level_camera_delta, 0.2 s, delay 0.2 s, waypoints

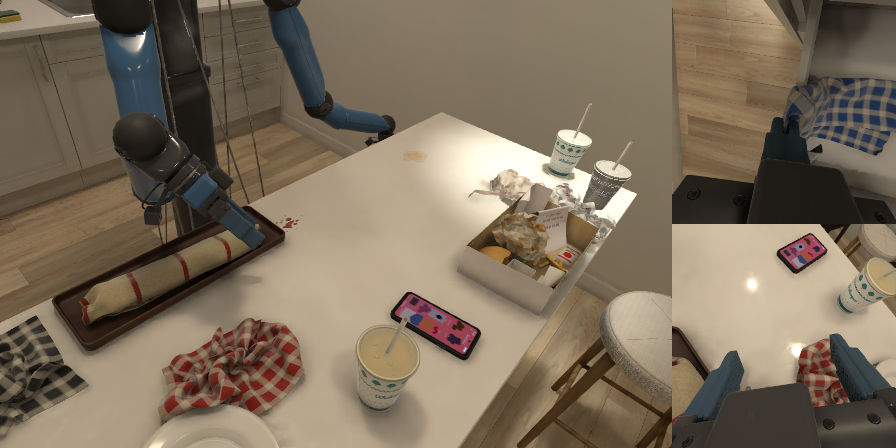R -103 487 571, 73 67 -11, 26 -42 -87, 94. L 311 930 1513, 26 96 6, -69 23 -69, 4. Base. Camera 1560, 6 63 78, 100 -9 0

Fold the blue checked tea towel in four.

R500500500 L503504503500500500499 B500500500
